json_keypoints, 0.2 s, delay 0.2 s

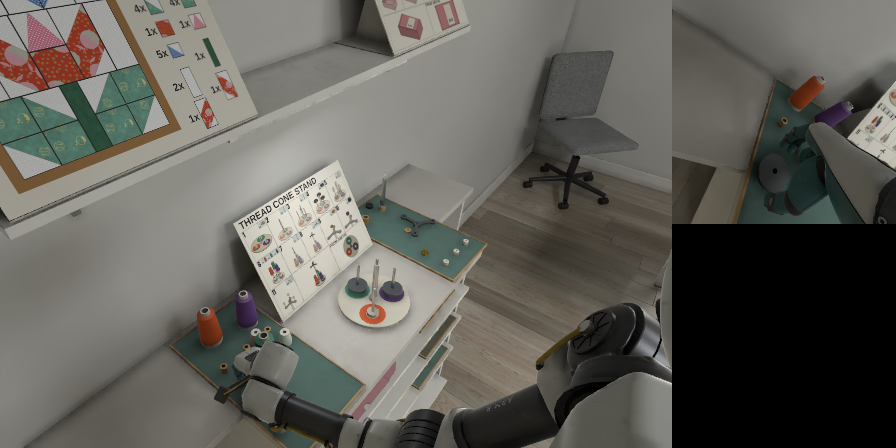R 586 -198 38, 0 0 -100, 92 -40 0, 67, tips 15 6 124, 24 88 126, 6 87 125, -10 40 66, -21 39 60. Base. Camera 146 213 941, 39 -69 -61, -87 -49 1
{"arm": {"points": [585.7, -197.4, 157.7, 545.9, -180.3, 37.7, 625.6, -215.2, 37.8], "thumb": [15.0, 5.9, 124.3], "index": [24.2, 88.3, 125.7], "middle": [6.5, 87.5, 125.0], "ring": [-9.7, 39.9, 65.9], "little": [-21.4, 39.1, 59.7]}, "base": [0.0, 0.0, 0.000]}

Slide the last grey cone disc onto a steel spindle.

{"arm": {"points": [585.2, -197.0, 139.3, 545.5, -179.9, 19.2, 625.3, -214.9, 19.5], "thumb": [15.1, 5.2, 124.3], "index": [24.1, 88.8, 125.7], "middle": [6.4, 88.3, 125.0], "ring": [-9.8, 40.0, 66.1], "little": [-20.8, 39.0, 59.2]}}
